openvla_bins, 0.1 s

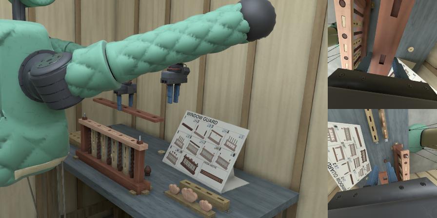R 38 -37 1392, -5 97 22, -73 11 -67, 23. L -195 -8 1676, -4 97 23, 74 -12 66, 56. Base. Camera 666, 5 -97 -22

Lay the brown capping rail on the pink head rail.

128 128 128 128 128 128 53 121 132 110 128 128 128 106 128 128 128
